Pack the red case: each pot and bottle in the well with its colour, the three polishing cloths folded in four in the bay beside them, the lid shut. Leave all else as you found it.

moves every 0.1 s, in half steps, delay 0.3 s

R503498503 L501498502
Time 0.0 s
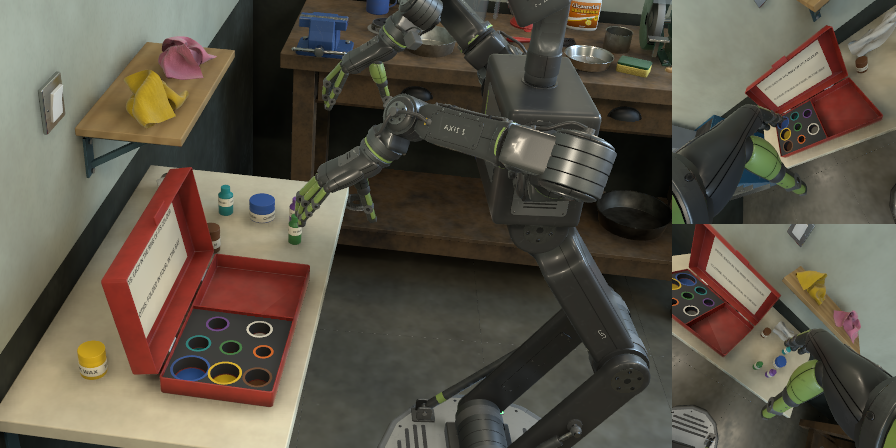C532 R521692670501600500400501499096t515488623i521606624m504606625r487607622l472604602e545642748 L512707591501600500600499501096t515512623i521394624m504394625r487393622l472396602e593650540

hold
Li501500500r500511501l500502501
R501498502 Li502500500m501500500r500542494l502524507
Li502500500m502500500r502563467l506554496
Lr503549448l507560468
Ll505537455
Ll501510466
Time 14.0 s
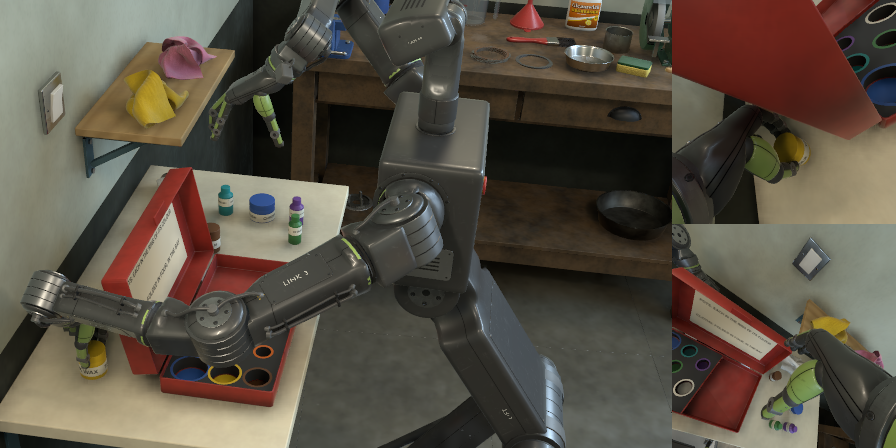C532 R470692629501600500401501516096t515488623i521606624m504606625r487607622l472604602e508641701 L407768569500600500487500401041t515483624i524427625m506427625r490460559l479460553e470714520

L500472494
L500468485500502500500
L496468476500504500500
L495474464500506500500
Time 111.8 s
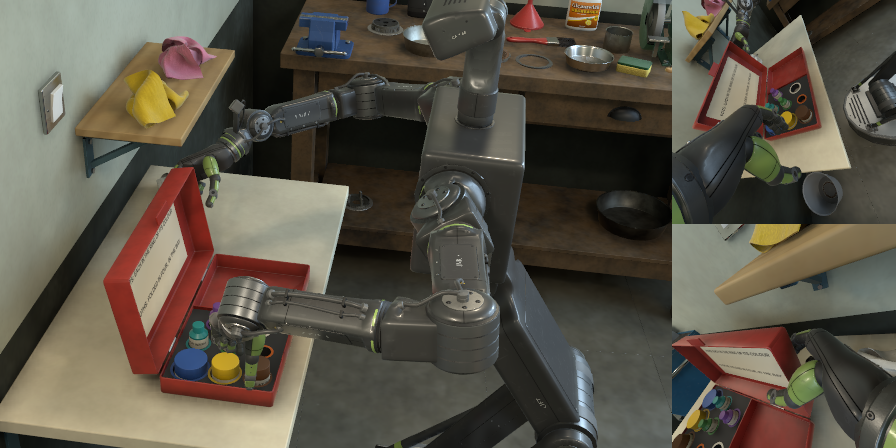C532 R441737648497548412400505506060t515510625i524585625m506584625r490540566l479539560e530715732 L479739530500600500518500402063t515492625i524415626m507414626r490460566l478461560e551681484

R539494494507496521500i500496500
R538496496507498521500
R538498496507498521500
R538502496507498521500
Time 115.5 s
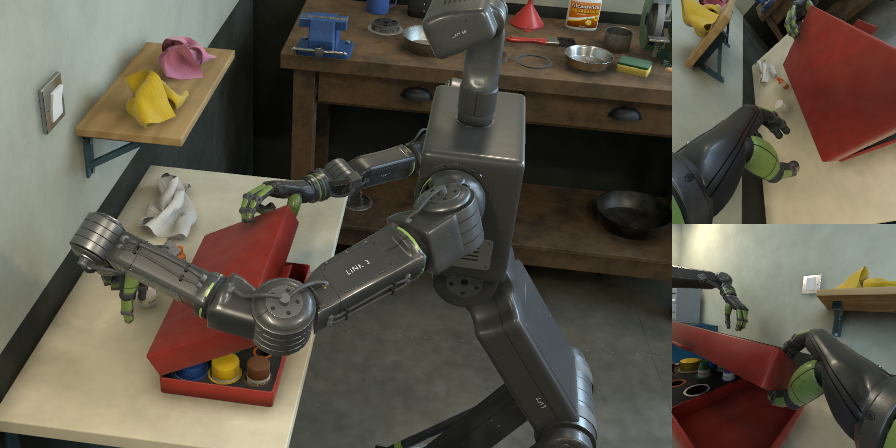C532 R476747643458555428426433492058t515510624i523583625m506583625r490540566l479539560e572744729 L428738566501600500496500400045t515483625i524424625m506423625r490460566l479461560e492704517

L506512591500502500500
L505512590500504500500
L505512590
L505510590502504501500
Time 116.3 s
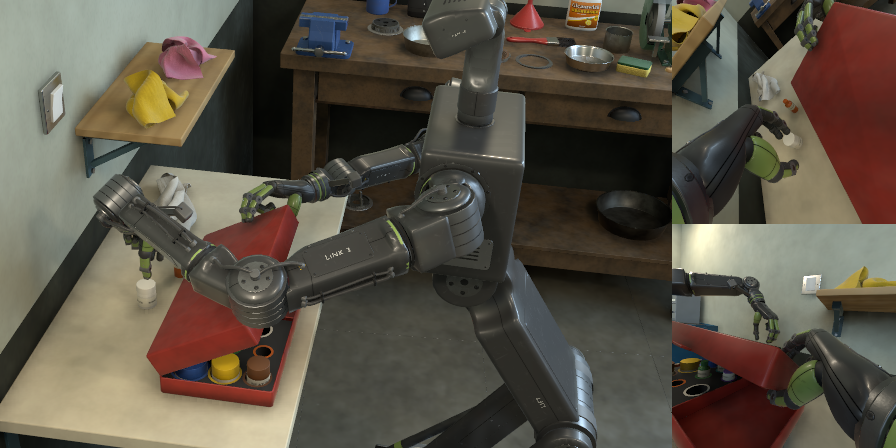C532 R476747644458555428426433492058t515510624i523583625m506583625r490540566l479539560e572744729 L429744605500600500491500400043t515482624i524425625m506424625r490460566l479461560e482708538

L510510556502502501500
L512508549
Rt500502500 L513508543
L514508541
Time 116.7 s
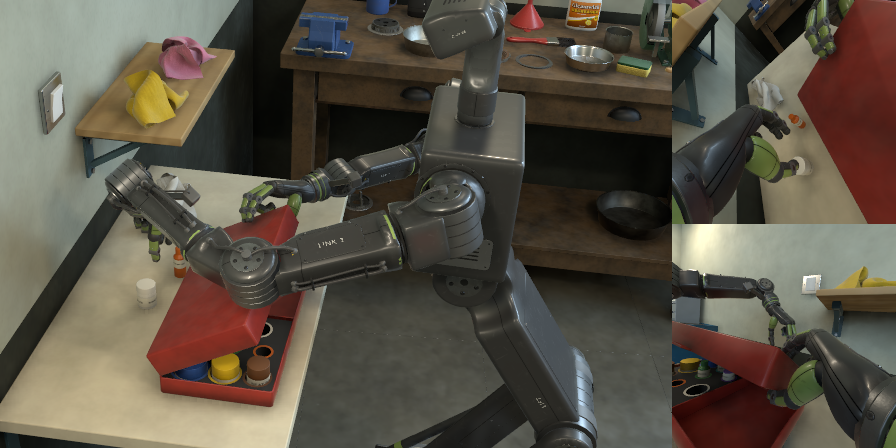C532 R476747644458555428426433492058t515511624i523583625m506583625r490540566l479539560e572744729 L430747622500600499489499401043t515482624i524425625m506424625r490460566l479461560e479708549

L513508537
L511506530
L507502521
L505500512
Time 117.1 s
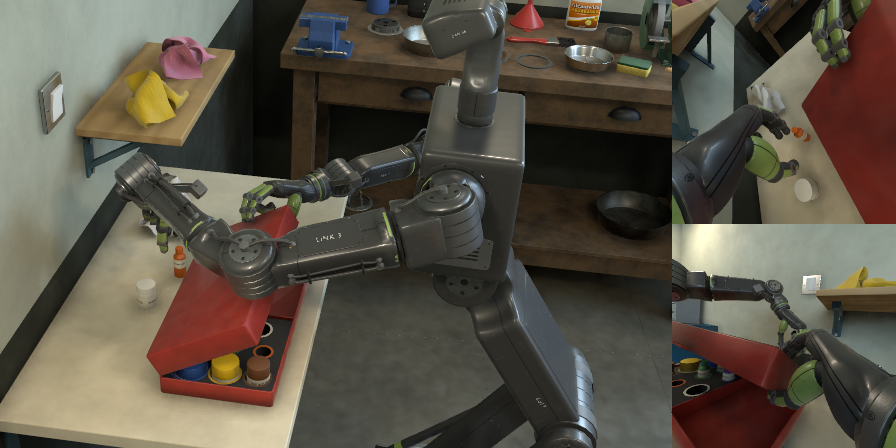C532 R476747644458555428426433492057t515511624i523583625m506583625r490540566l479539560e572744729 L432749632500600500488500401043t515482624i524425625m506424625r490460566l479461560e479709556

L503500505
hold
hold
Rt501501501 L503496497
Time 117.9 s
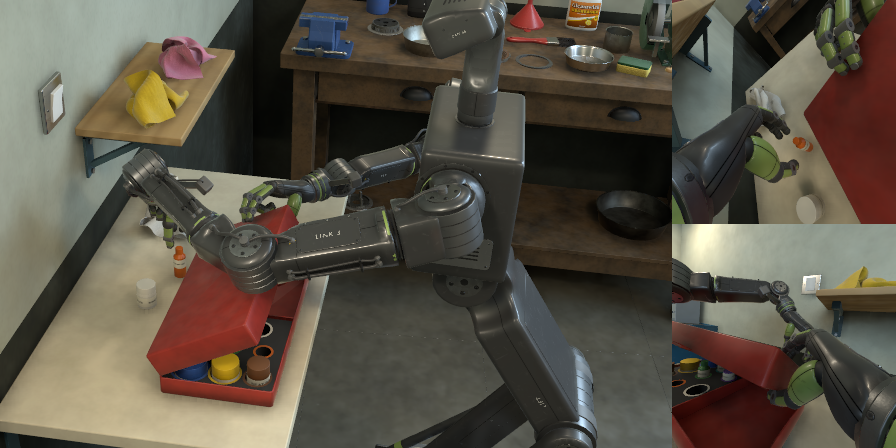C532 R476747644458555428426433492058t515510625i523583625m506583625r490540566l479539560e572744729 L434751638500600500488500401043t515482624i524425625m506424625r490460566l479461560e478710560

L504512509t500501500i500499500
Rt500503499 L505516514t500501500
L504522516m500499500
L504526516
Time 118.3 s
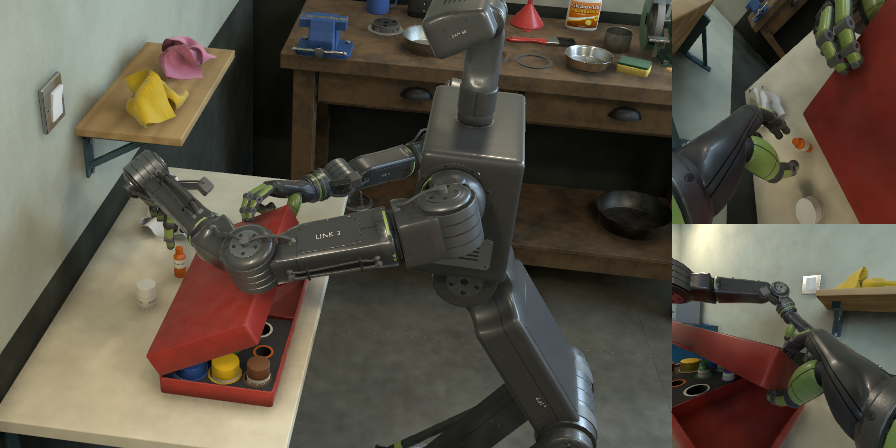C532 R477747644458555428426433492059t515510625i523583625m506583625r490540566l479539560e572744729 L434751639500600500488500401044t515482624i524424625m506424625r490460566l479461560e479710560

L506526516
Rt501501500 L505526512
L502526507
L504526501
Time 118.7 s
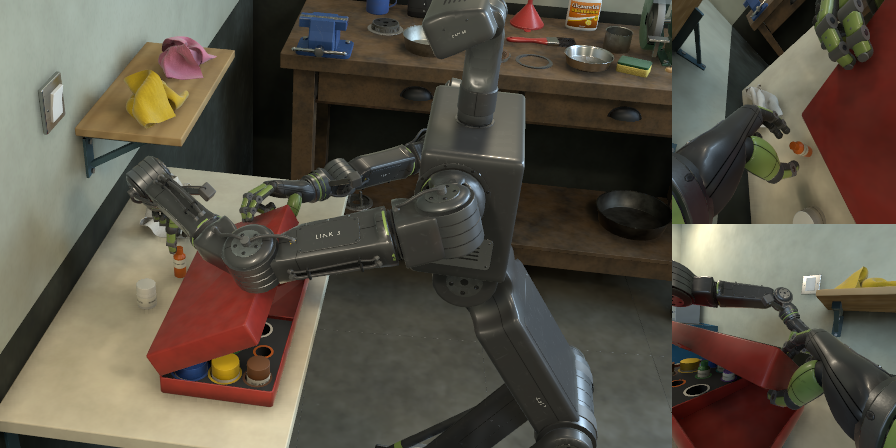C532 R476747644458555428426433492057t515511624i523583625m506583625r490540566l479539560e572744729 L434757643500600500488500401046t515483624i524423625m506423625r490460566l479461560e479712564

L502526499
L501524496
L501522498
L502518499
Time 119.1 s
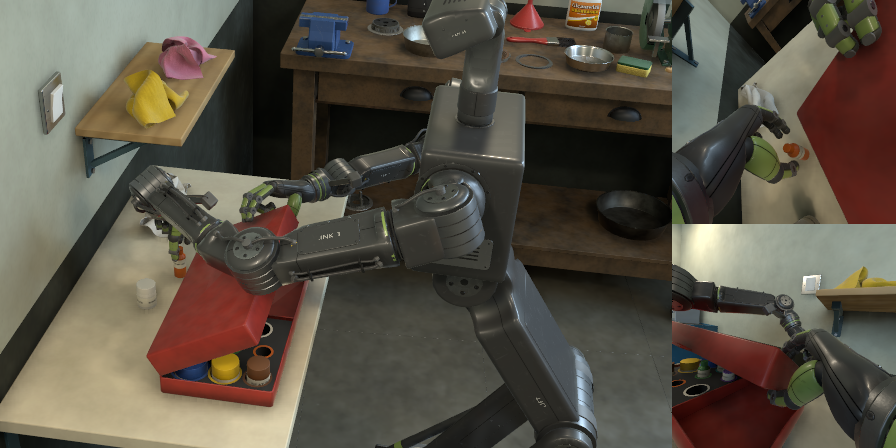C532 R476747644458555428426433492057t515511624i523583625m506583625r490540566l479539560e572744729 L435763644500600500488500401046t515483624i524423625m506423625r490460566l479461560e480715566

Rt500501500 L502512499
L502506499
L502502499
hold
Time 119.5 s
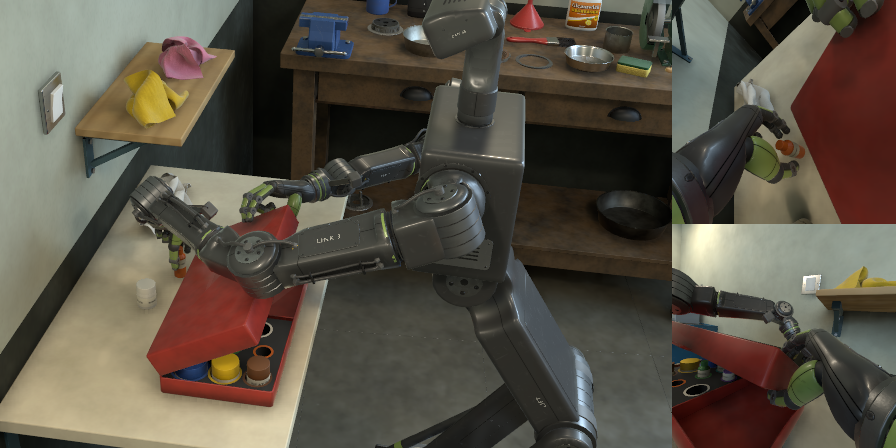C532 R476747644458555428426433492057t515511624i523583625m506583625r490540566l479539560e572744729 L435768644500600500488500401046t515483624i524423625m506423625r490460566l479461560e481717567

hold
Rt500500501
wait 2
Rt501502500 L502496494
L502496492
hold
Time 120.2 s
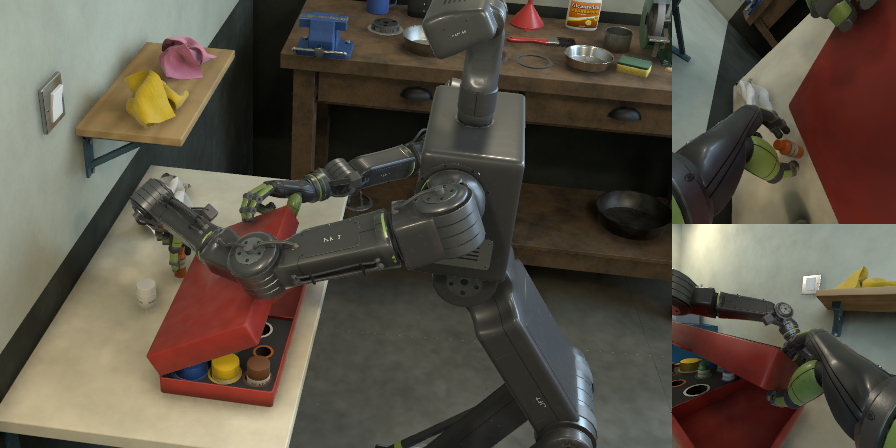C532 R476747644458555428426433492059t515509625i523583625m506583625r490540566l479539560e572744729 L435769645500600500488500401046t515483624i524423625m506423625r490460566l479461560e481718567

Rt501502500
Rt501503500
hold
Rt501503499 Lt500488500i500512500m500512500
hold
Lt500488500i500513500m500513500
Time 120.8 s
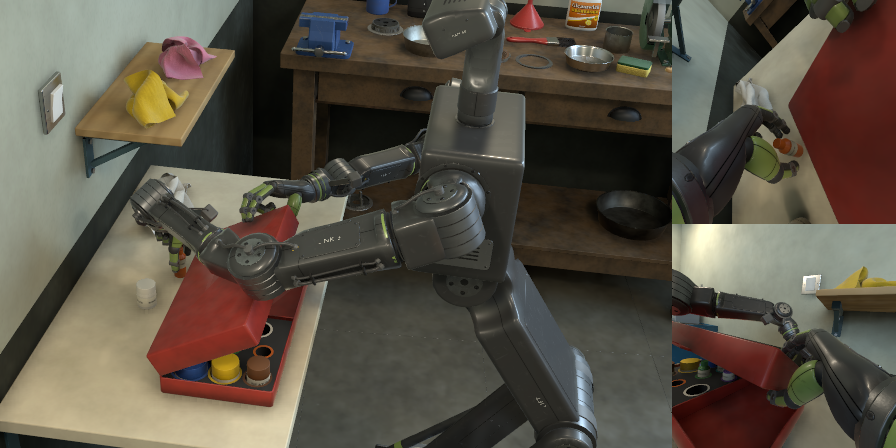C532 R477747644458555428426433492058t515510625i523583625m506583625r490540566l479539560e572744729 L435769644500600500488500401046t515483624i524423625m506423625r490460566l479461560e481718567

Lt500491500i500506500m500506500
Rt500501500 Lt500497500i500505500m500506500
Lt500498499i499502499m500502499r500500499l500500499
Rt500501501 Lt501493497i499504498m500504497r500500497l500500498
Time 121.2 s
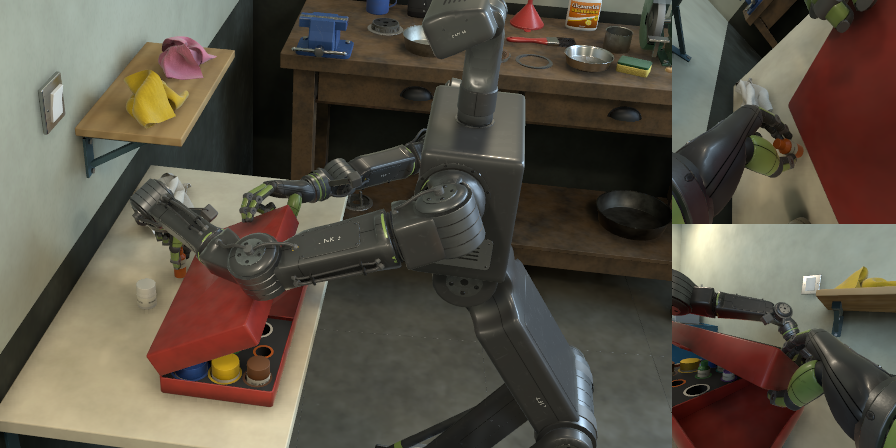C532 R476747644458555428426433492057t515511624i523583625m506583625r490540566l479539560e572744729 L435769644500600500488500401021t515471625i524436626m506436626r490460566l479461560e481718567

Lt501488496i499505498m500504497l501500497
Rt500501501 Lr500500497
Lm499505498r500500497l501500497
Li499506498m499506498r500500497
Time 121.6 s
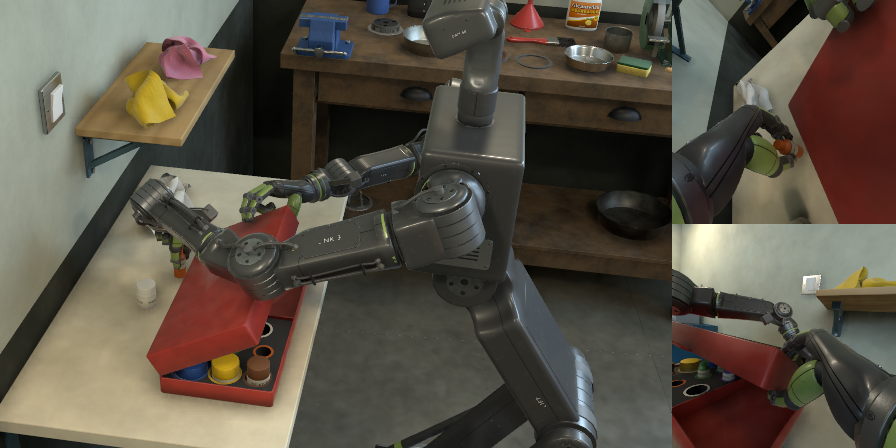C532 R476747644458555428426433492057t515511624i523583625m506583625r490540566l479539560e572744729 L435769644500600500488500401020t515472624i524438625m507437625r490460565l479461559e481718567

Rt501502500 Lr500500497l500500498
Lr500500497l500500498
L501494498
L501488498i499505499r500499497l500499498
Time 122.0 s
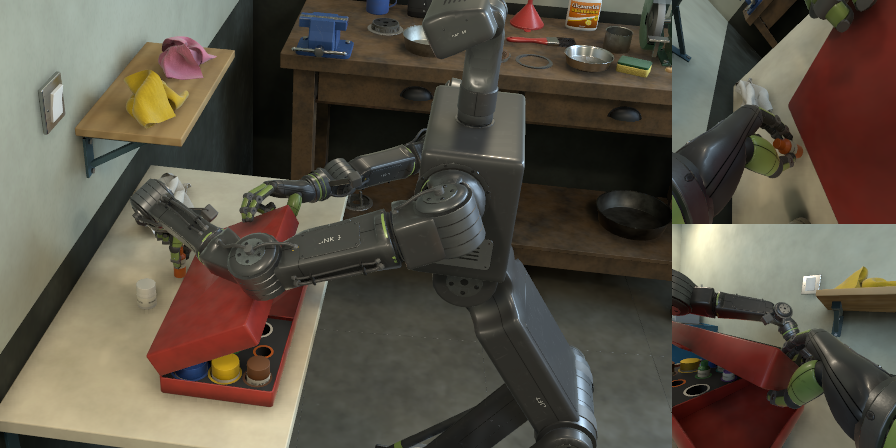C532 R477747644458555428426433492059t515510625i523583625m506583625r490540566l479539560e572744729 L435769644500600500488500401018t515470624i524438625m506437625r490460561l479461555e481718567

Rt501502500 L501478498e494484498
L501470496
Rt501503500 L499460496i499506498r499499499l500499499
L499452496
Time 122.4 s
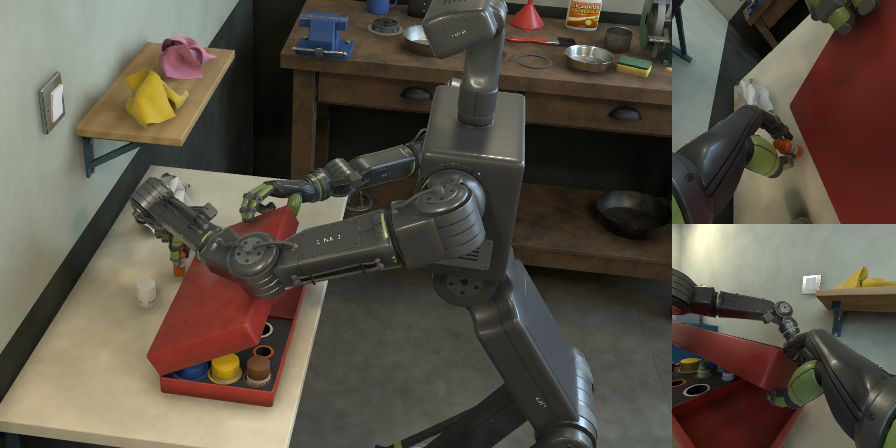C532 R477747644458555428426433492058t515510625i523583625m506583625r490540566l479539560e572744729 L435767644500600500488500401018t515470624i524438625m506437625r491460558l479460553e481718567

L498446493
L499448487r500498499l500499499
L500448477
Rt500502499 L504448462500498500500
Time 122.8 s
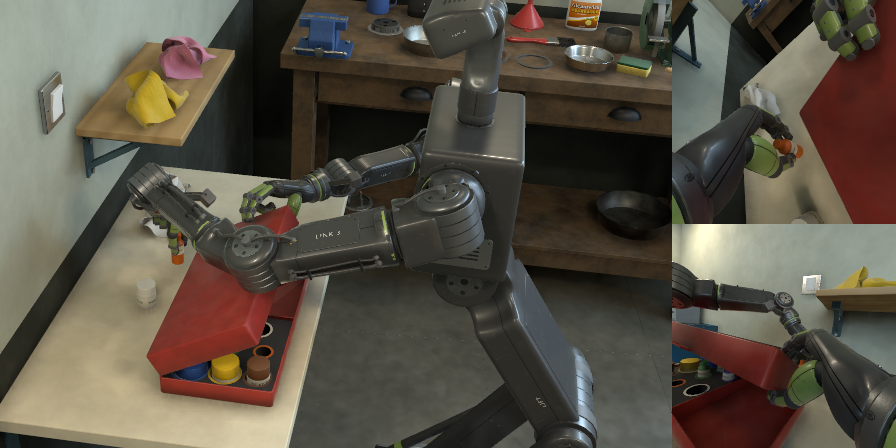C532 R477747644458555428426433492058t515510625i523583625m506583625r490540566l479539560e572744729 L434760644500600500488500401018t515471624i524438625m506437625r490459557l478459552e480714565

L506446446500496500500
L508446434500496500500
L510448426500496500500e504480433
L511448422500496500500e506478431
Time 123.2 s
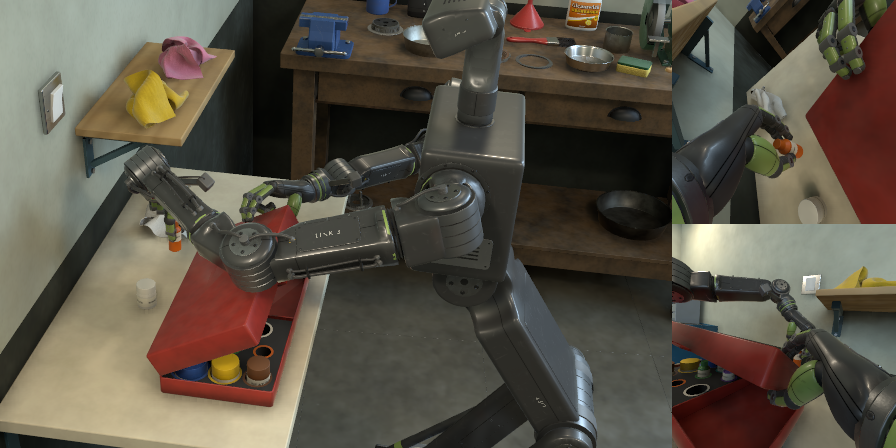C532 R476747644458555428426433492058t515511624i523583625m506583625r490540566l479539560e572744729 L434750639500600500489500401018t515471624i524438625m506437625r490457556l478458551e478710560

Rt501502501 L511448422501496498500e509478436
L513448423501496498500
L518448426498496499500
Rt501502500 L526450426498496499500
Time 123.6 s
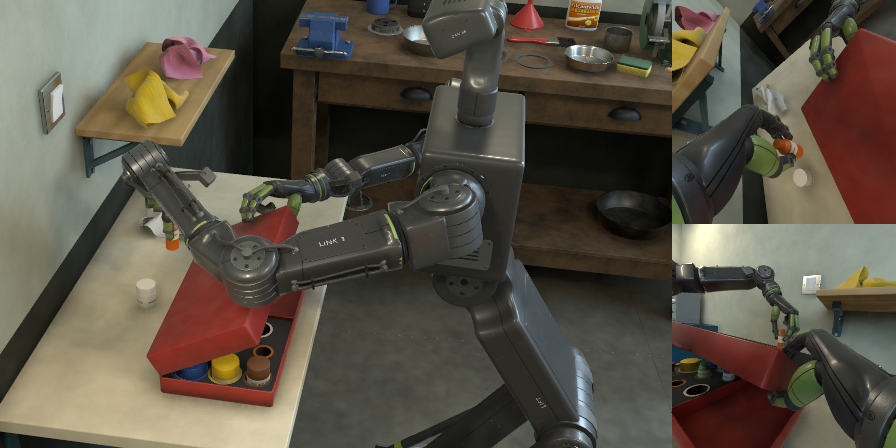C532 R476747644458555428426433492057t515511624i523583625m506583625r490540566l479539560e572744729 L435739624499600500492500400018t515471624i524438625m506437625r490457556l478458551e479706546

Rt501502500 L538454429500496500500
L552460431501494498500
L563462434501494498500
L569462436500494500500
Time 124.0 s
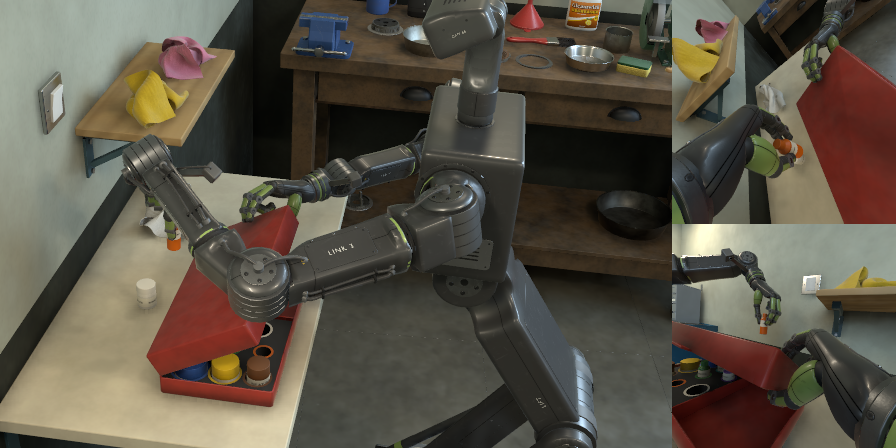C532 R477747644458555428426433492058t515510624i523583625m506583625r490540566l479539560e572744729 L440727606500600500496500400018t515471624i524438625m506437625r490457556l478458551e483702532

L572464439500494500500
L574466441501494498500
L575472444501494498500e560480433
L578480449498494499500
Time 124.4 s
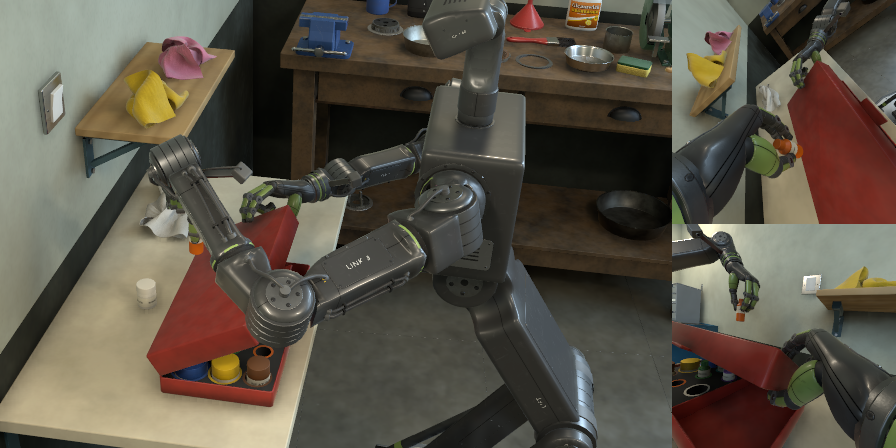C532 R477747644458555428426433492058t515510624i523583625m506583625r490540566l479539560e572744729 L453719592499600500500500400018t515471624i524438625m506437625r490457556l478458551e492700516

L581488454498496499500
L583496460501496498500
R500496500 L582504466501496498500
R496492501499500496500 L576506471501496498500
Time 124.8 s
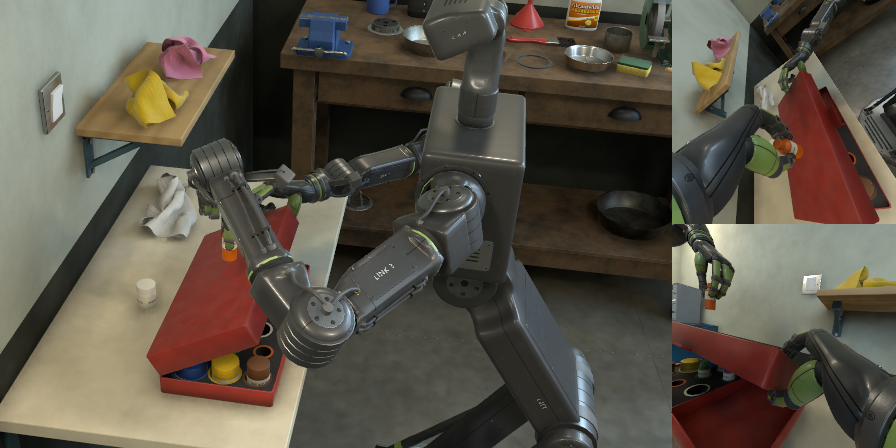C532 R477747643458555428426433492058t515510624i523583625m506583625r490540566l479539560e572745729 L467714582499600500505500400018t515471624i524438625m506437625r490457556l478458551e505697502

R489488501496500491500t501502501e485496500 L565508476501496498500
R485484502495500488500e479494502 L550512483
R479480502494500484500e469488506 L534514490500498500500
R472476505493500479500e460482510 L517514498
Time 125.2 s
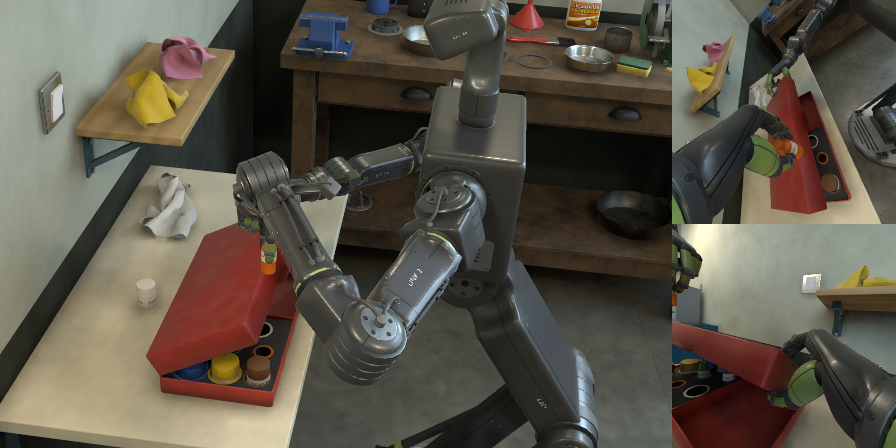C532 R476747644458555428426434492058t515510624i523583625m506583625r490540566l479539560e571744729 L484715574500600500508500400018t515471624i524438625m506437625r490457556l478458551e521694491

R467474506492500477500t501504500e456480511 L508514502
R465478505492500477500 L505518503
R467480506491500479500 L505518503t500489498m500505499
R467480508491500479500 L506516502
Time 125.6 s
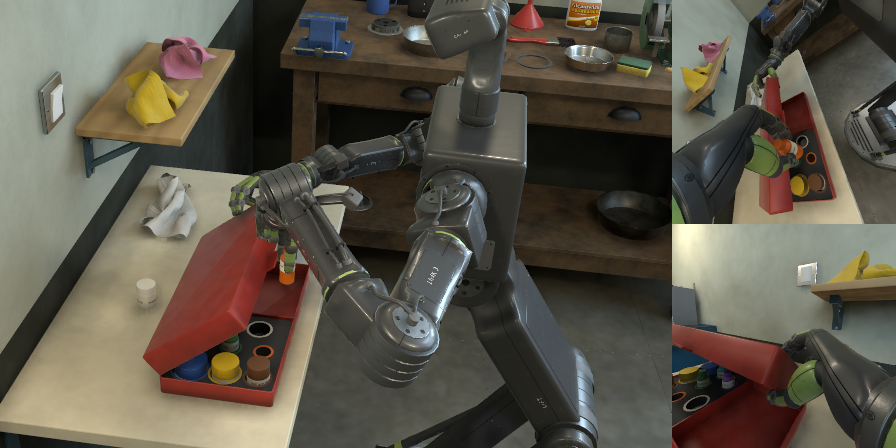C532 R471742644466556424417444495058t515510625i523583625m506583625r490540566l479539560e565741731 L492718572500600500510500400018t515471624i524438625m506437625r490457556l478458551e530691487

R465482507492500477500t501502499 L505516503500498500500
R463486507492502477500t500502499 L503520505500496500500
R463488507492502477500t500501499 L498526506500494500500
R463490507492502477500 L494530507500490500500
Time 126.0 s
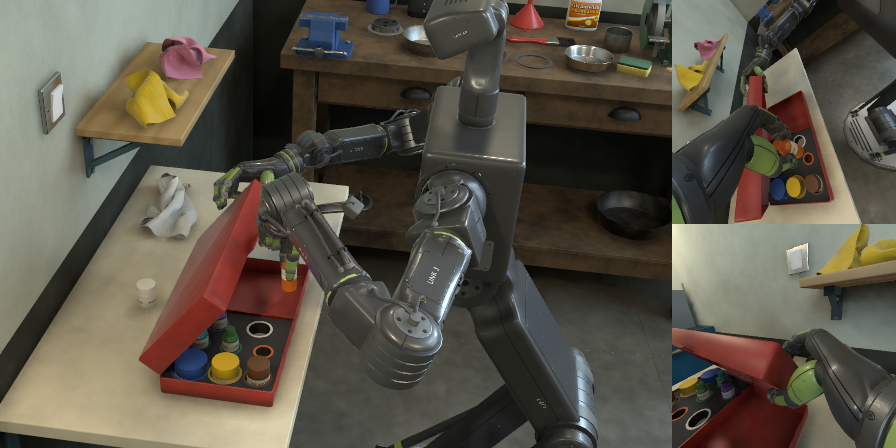C532 R464738645476556421409458498057t516511625i523583625m506583625r490540566l479539560e555737732 L493722572500600500510500400018t514471624i524438625m506437626r490457556l478458551e532691487

R463492507491502479500t499500500 L490532508500488500500
R465494507491502479500 L487534509499486502500
R465496507494502478500t499499501 L487536509499484502500
R465498507494502478500 L489536509500484500500
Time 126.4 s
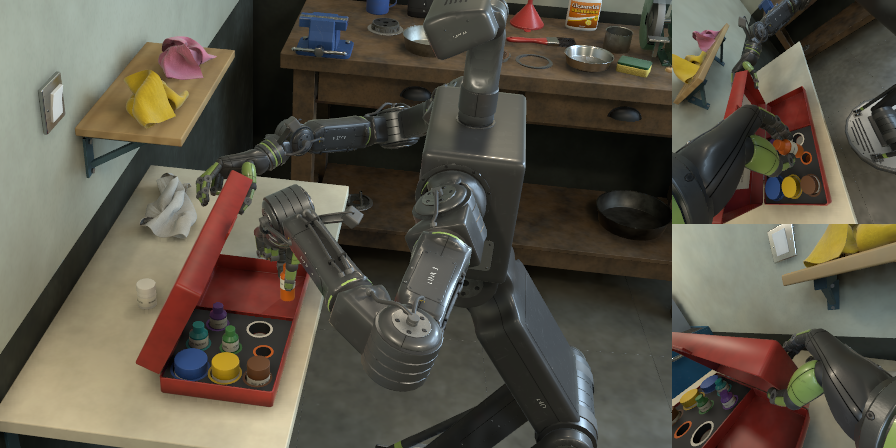C532 R456736646485554417403475501056t516512624i523583625m506583625r490540566l479539560e547733732 L492728574501600500516500401018t514471625i524438625m506437626r490457556l478458551e533691487

R467500506493502479500 L489536509500484500500
R474502505494504484500 L487536509502484501500
R481500503497502489500 L487536509502486501500
R489500503498502493500 L488534507499488502500
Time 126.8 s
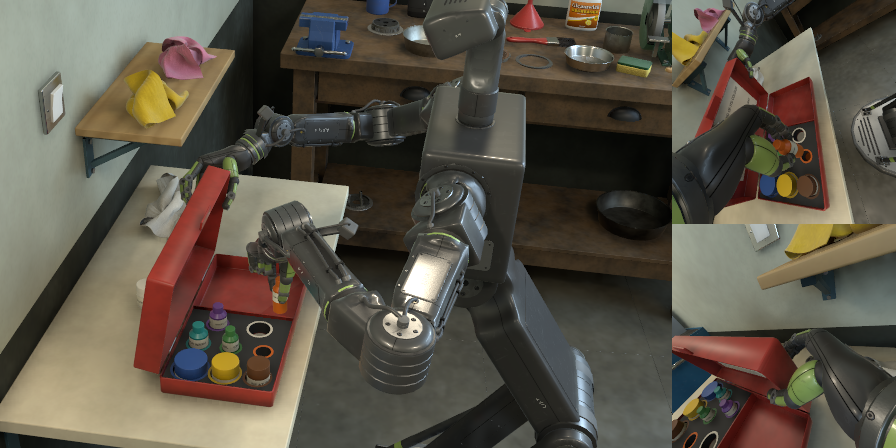C532 R448736647493551415400491503057t515511625i523583625m506583625r490540566l479539560e539731729 L489737575501600500527500404018t514471625i524438625m506437626r490457556l478458551e531693487

R498498501t500499500 L490534506499490502500
L490534506
R504498501500500500500 L491534504500498500500
R502498501i501499500 L491532502
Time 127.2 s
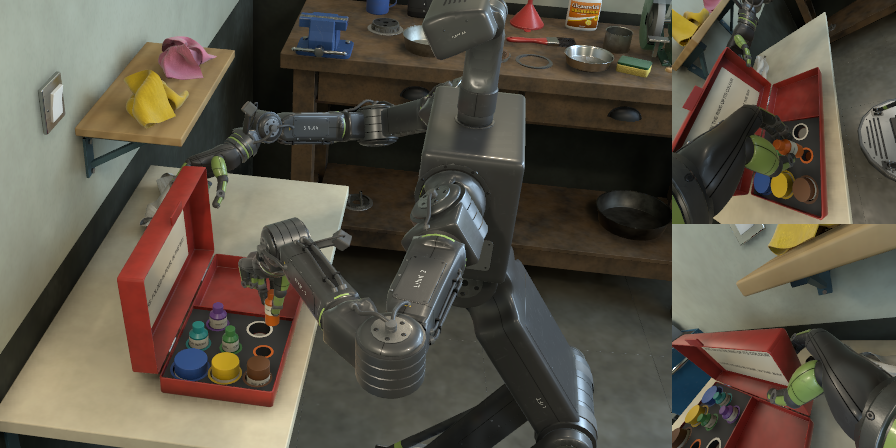C532 R444736648495550413400499505058t515511625i523584625m506583625r490540566l479539560e535730727 L486745577500600500536500407018t514471625i524438625m506437626r490457556l478458551e530696488

L494530500
Ri500498500 L496528499
L498526499
L500522500
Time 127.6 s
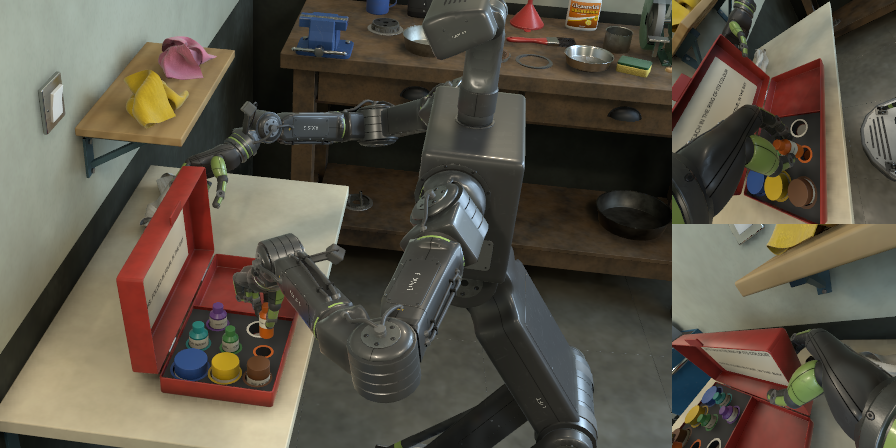C532 R444736648495550413400499505059t515510625i524584625m506583625r490540566l479539560e535730727 L484752577500600500538500407018t514471625i524438625m506437626r490457556l478458551e528698489

L502514501
Ri500498500 L502508501
L502504501
Ri500497500
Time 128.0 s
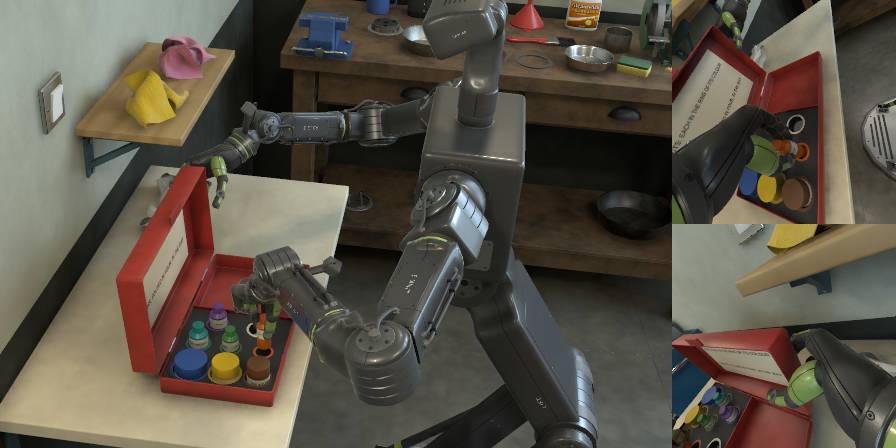C532 R444736648495550413400499505059t515510625i524584625m506583625r490540566l479539560e535730727 L483758577500600500538500407018t514471625i524438625m506437626r490457556l478458551e527700489

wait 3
L503498503t502489497i499505499m500505498
hold
L503498503
hold
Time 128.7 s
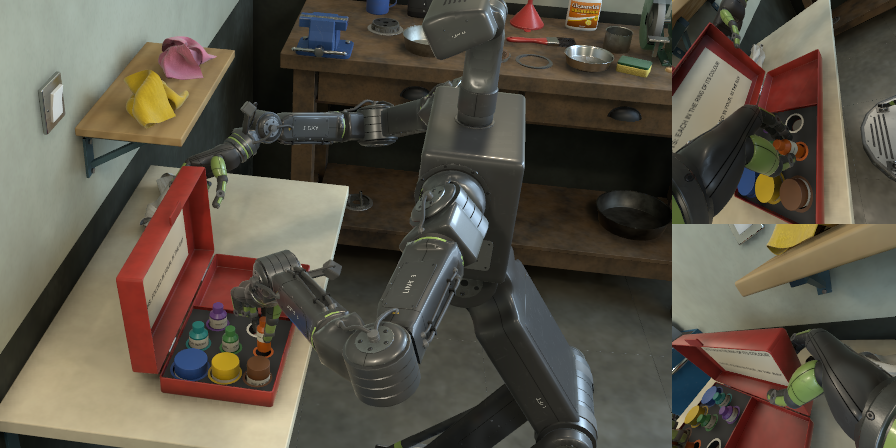C532 R444736648495550413400499505059t515510625i524584626m506583625r490540566l479539560e535730727 L483759577500600500538500407018t514471625i524438625m506437626r490457556l478458551e527701489

Ri500497499
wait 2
L501498502
hold
L499500502
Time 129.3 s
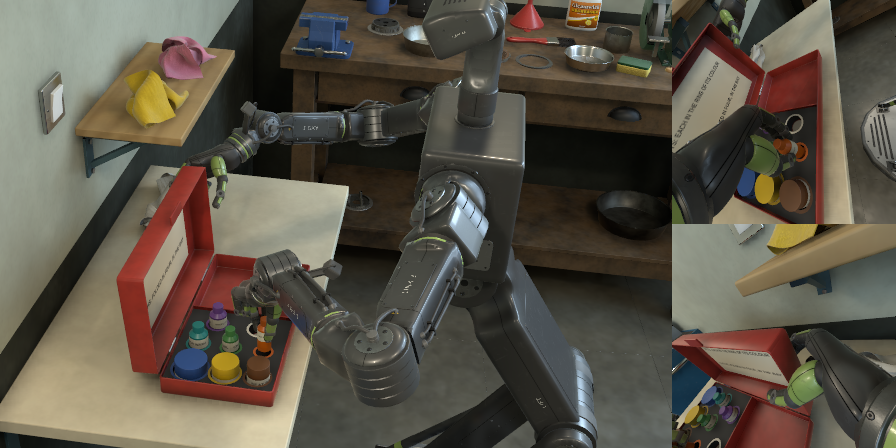C532 R444736647495550413400499505058t515510625i524583625m506583625r490540566l479539560e535730727 L483759578500600500538500407018t515470624i524438626m506437626r490457556l478458551e527701489

Ri500497501
L501504502
L501508502
Ri499498500 L502510501
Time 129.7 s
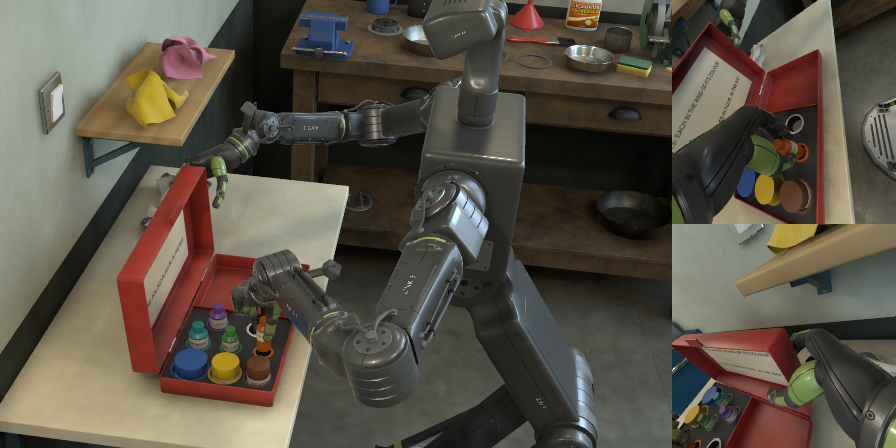C532 R444736647496550413400499505058t515510625i524583625m506583625r490540566l479539560e535730727 L482760578500600500538500407018t515470624i524438626m506437626r490457556l478458551e527701489

L502512499
L502514501
L502514501t500489496
L502514501
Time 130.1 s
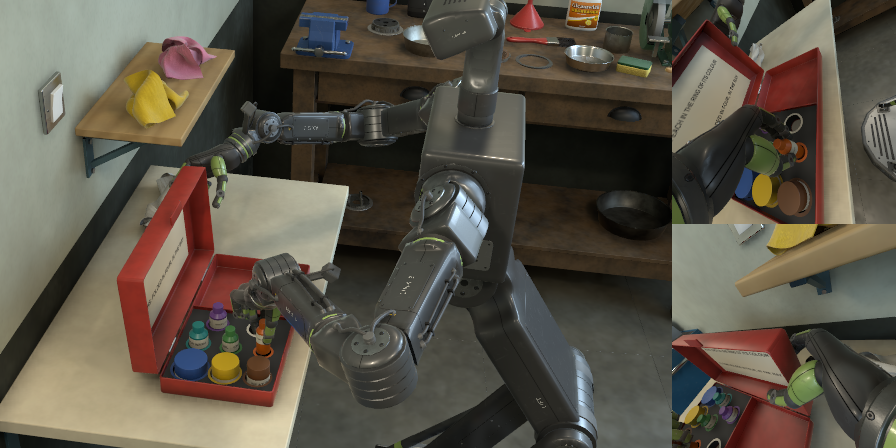C532 R444736648495550413400499505058t515510625i524583626m506583625r490540566l479539560e535730727 L482762578500600500538500407018t515470624i524438626m506437626r490457556l478458551e526702490

Ri500498500 L502512501
L502512501
L502510501
L504506501
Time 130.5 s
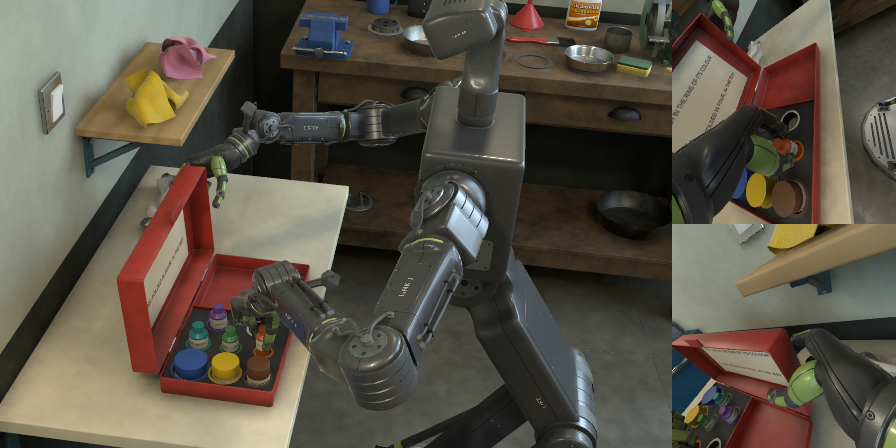C532 R444736648495550413400499505058t515510625i523583626m506583625r490540566l479539560e535730727 L482765578500600500538500407018t515470624i524438626m506437626r490457556l478458551e526703490

L503502503
L501500502
hold
Ri501498500
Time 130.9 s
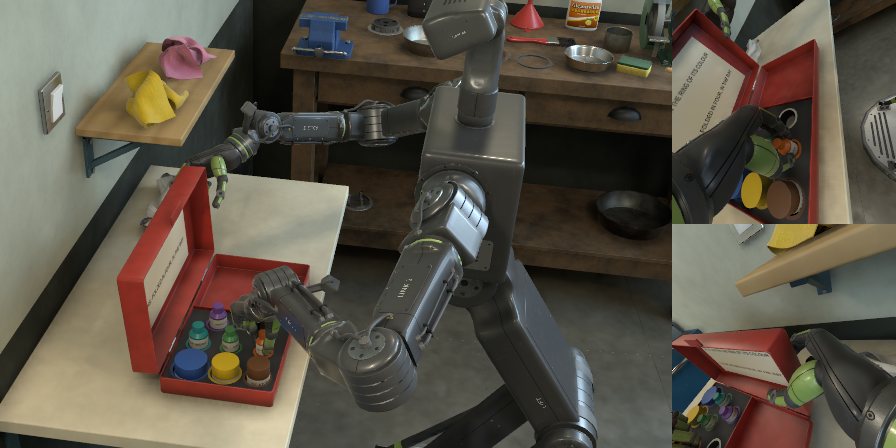C532 R444736648495550413400499505058t515510625i523583626m506583625r490540566l479539560e535730727 L482768578500600500538500407018t515470624i524438626m506437626r490457556l478458551e526704490

hold
Ri500498499 Lt501492498i499504499m500505498
Lt500497499i500501499m500502499
Lt500501500i500499500m500499500
Ri500499500 Lt500503500i500497500m500497500
Lt500505500i500495500m500495500
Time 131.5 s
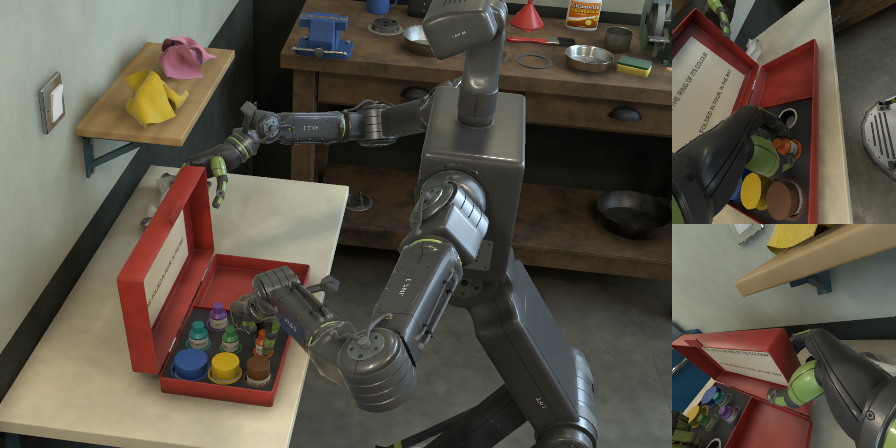C532 R444736648495550413400499505058t515510625i524583625m506583625r490540566l479539560e535730727 L482768578500600500538500407018t515470624i524438626m506437626r490457556l478458551e526704490

Lt500509501i500490500m500490500r500502504l501502502
Lt500506501i500492500m500493500r500501504l500501503
Li500496500r500502507l501502505
Lt501500500r500500504l500501503
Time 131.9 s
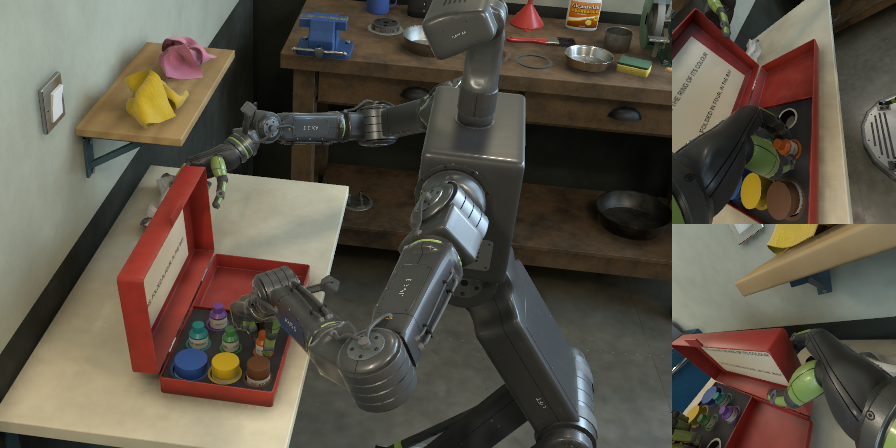C532 R444736647496550413400499505058t515510625i524583625m506583625r490540566l479539560e535730727 L482768578500600500538500407025t514474624i524434626m506434626r490457556l478458551e526704490

Ri500498501 Lr500500503l501502503
Lr500500502l501501503
Lr500500502
Lr500500502l500500502
